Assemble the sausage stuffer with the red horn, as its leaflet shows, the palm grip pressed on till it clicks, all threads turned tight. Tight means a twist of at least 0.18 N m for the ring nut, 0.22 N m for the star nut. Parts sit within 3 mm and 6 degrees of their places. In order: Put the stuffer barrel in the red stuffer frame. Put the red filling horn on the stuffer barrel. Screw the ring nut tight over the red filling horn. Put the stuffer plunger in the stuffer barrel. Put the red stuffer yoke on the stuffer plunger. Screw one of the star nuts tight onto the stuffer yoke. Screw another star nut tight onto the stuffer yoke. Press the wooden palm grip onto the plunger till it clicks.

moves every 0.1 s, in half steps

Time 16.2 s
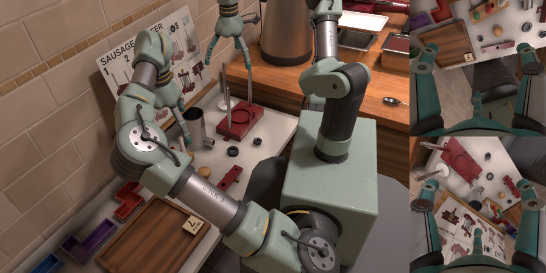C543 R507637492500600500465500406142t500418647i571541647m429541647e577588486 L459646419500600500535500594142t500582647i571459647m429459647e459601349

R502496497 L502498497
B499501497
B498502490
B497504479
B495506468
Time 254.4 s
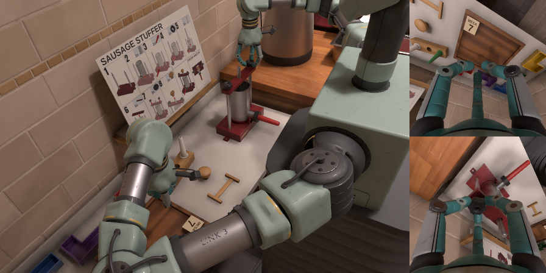C543 R527667532500600500457500410027t500478645i519510645m482511645e597610521 L455668375493599513534515407017t500517646i514491646m486492646e456623298

R498502499500650500500
R500502500500650500500
R500502500498650499500
R500502500497648501500
R500502500499648502500
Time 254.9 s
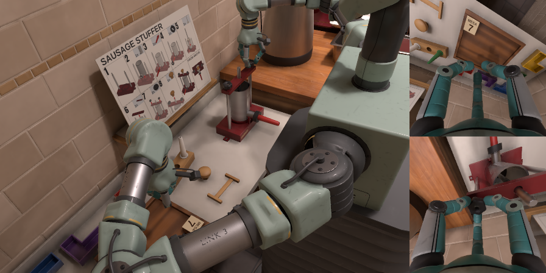C543 R527667532500600500401500485027t500478645i519510645m482510645e597605520 L455668375493599513534515407017t500517646i514491646m486492646e456623298

R502502501500650500500e492478497
R502502501500650500500i477488487
R502502501498650499500
R502502501500650500500
R503502499500650500500
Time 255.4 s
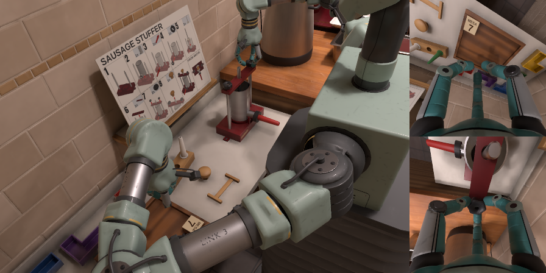C543 R527667533500600500450500587027t500477645i519510645m482510645e596601520 L455668375493599513534515407017t500517646i514491646m486492646e456623298

R503502499500646500500e492472494
R503502499500634500500e495484497
R503500499500616500500
R504502498500590500500
R504502498500566500500
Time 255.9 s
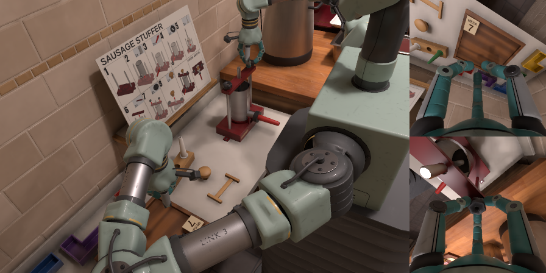C543 R527667533500600500534500594027t500478645i519510645m482510645e596597519 L455668375493599513534515407017t500517646i514491646m486492646e456623298

R501502498500544500500
R501500498500528500500
R501500498500516500500
hold
hold
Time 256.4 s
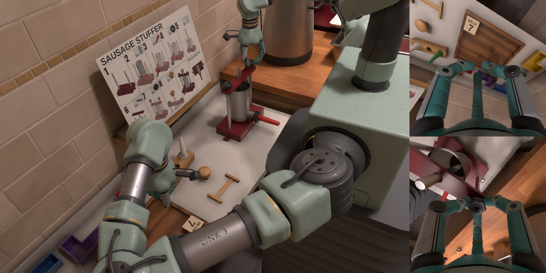C543 R527667533500600500549500587027t500478645i519510645m482510645e596596519 L455668375493599513534515407017t500517646i514491646m486492646e456623298

hold
R501502498500494500500t500515493i483490491m516488490
R501502498500486500500t500505498i494496497m506496497
R501500498500474500500t500499500i501500500m499500500
R502500497500460500500t500498500i502501500m499501500
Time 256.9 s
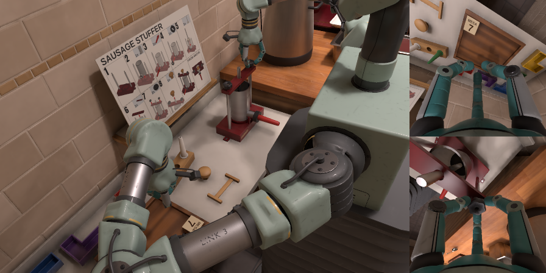C543 R527667533500600500543500590029t500477645i519511646m480510646e596596519 L455668375493599513534515407017t500517646i514491646m486492646e456623298

R502500497500434500500t500497500i503501500m498502500
R502498497502406501500t500497500i503501500m498502500
R502496497502380501500t500497500
R502494497502362501500t500499500
R502494497500354500500i502501500m498501500
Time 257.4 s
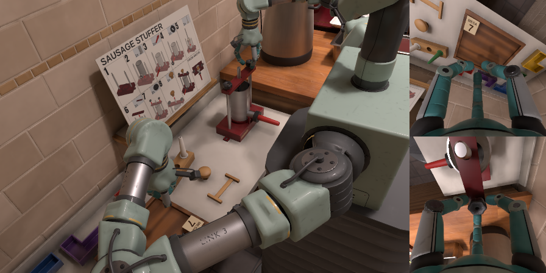C543 R527667533500600500476500597037t500472645i522512646m477512646e597600519 L455668375493599513534515407017t500517646i514491646m486492646e456623298

R502494497500350500500t500499501i503502501m498502501
R502494497500350500500t500498501m498502501
R502494497502350501500
R501496498502350501500i501501500m499501500
R501496498502350501500t500499500
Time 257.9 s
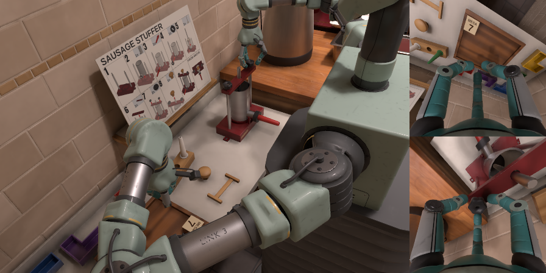C543 R527666532499600500402499522042t500471646i525514647m475514647e598605520 L455668375493599513534515407017t500517646i514491646m486492646e456623298

R501498498503350499500
R502496497503350499500
R502498497501350498500e494514501
R502498497500350500500
R501498498500350500500
